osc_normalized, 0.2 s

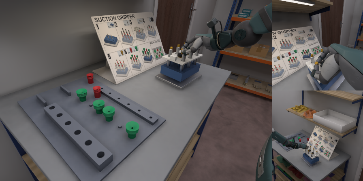R 532 -84 157, 66 35 -66, 54 -83 10, 2, tips 18 34 106, 18 57 108, 7 44 68. Base. Camera 224 507 365, 57 -62 -54, -71 -70 5

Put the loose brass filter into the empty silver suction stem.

[-0.005, -0.046, 0.030, 0.082, -0.033, -0.068, 1.00, 0.000, 0.000, 0.000, 0.000, 0.000, 0.000, 0.000, 0.000, 0.000, 0.000, 0.000, 0.000]
